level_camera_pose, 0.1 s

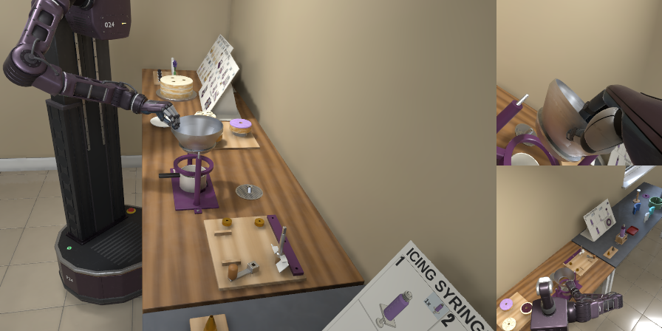R -189 492 1120, 60 79 -11, 79 -61 -7, 0, tips 15 35 104, 17 44 105, 4 43 105, -10 44 101, -22 53 91. Base. Camera 707, 5 48 88, 99 -10 0
R453623530560579489579439493000t500500500i500500500m500500500r500500500l500500500 B500500500

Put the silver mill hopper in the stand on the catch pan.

R451631528561578487578438493000t500532480i498482491m500492495r500499500
